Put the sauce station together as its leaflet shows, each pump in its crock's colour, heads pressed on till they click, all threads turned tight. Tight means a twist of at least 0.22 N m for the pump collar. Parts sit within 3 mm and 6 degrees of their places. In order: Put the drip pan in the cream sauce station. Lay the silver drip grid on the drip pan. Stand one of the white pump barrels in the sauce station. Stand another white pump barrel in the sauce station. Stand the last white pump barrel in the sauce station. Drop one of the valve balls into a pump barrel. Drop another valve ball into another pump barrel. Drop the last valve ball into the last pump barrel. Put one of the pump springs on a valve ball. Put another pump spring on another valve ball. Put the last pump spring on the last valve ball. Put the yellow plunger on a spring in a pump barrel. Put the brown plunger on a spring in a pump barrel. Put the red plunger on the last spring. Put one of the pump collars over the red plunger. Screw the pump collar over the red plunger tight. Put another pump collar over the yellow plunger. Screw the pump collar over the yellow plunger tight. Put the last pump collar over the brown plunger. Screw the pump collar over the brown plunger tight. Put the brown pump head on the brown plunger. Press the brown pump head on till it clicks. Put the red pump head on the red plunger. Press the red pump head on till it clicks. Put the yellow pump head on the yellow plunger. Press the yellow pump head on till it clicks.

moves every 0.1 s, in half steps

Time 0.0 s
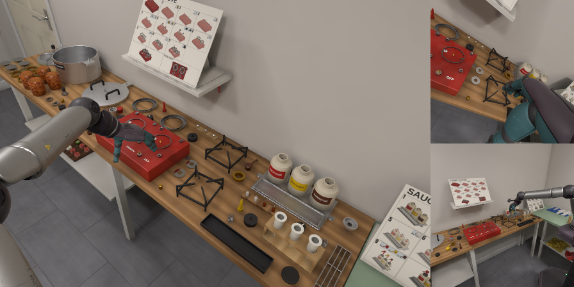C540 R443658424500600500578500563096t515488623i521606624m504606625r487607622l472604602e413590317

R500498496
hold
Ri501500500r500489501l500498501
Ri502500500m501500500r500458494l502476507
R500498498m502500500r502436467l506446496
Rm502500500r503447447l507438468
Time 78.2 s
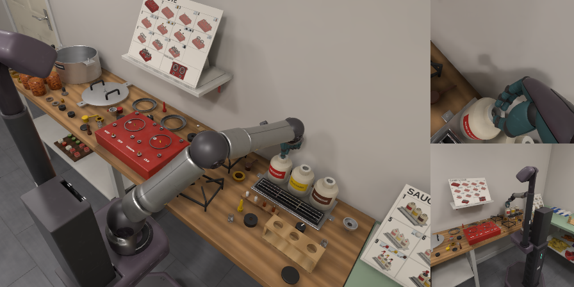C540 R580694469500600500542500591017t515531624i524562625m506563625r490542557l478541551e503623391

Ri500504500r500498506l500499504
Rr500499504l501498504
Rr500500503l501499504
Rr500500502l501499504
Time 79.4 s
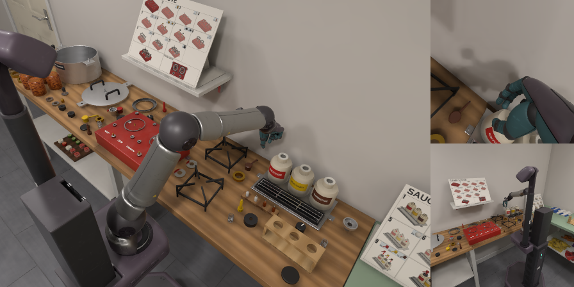C540 R558685476504600505557494582025t514527624i524566625m506566625r490540566l478539559e484610392

R348492526506530494500
R348496524506530494500
R346500526506530494500
R346502528506530494500
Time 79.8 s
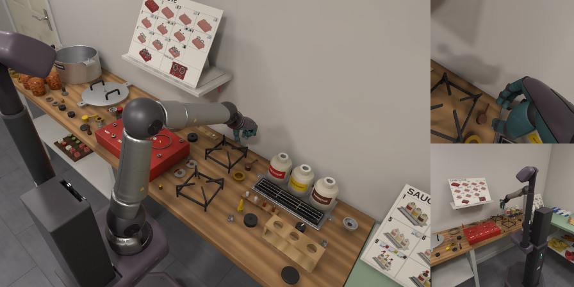C540 R537685479507600507568490573025t514527624i524566625m506566625r490540566l478539559e462602393

R350504532506530494500
R353508536506530494500
R357512543508530495500
R360516549509530493500
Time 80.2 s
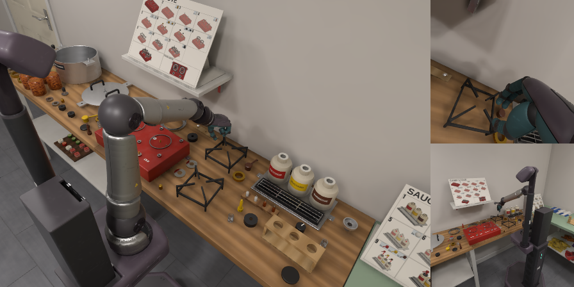C540 R511687486512599508579486559025t515527624i524566625m506566625r490540566l478539559e449600393

R364518559509530491500
R371522574507532490500
R380530586507532490500
R395536601505532492500e504530619
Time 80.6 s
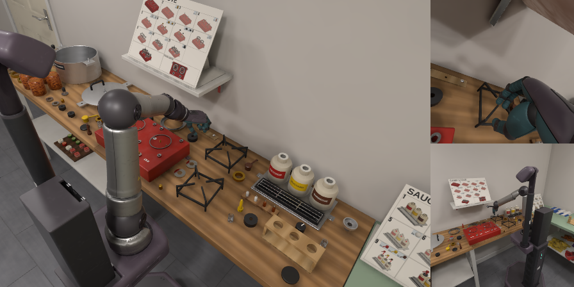C540 R491691497518598509587480544025t515527624i524566625m506566625r490540566l478539559e447601400

R412542613505530492500
R434548624505530492500
R455554631505530490500
R477558635505530490500
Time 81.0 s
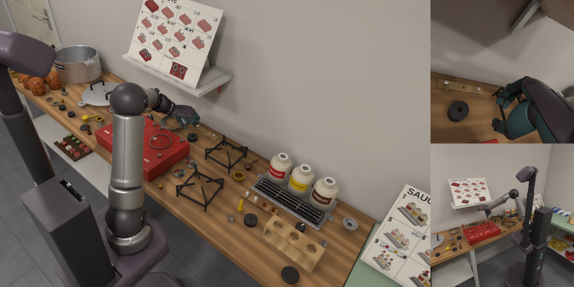C540 R481698517524597507592475529025t515527624i524566625m506566625r490540566l478539559e447609423

R497560636503530490500
R515562633503530490500
R528564630503530490500
R538568623503530490500
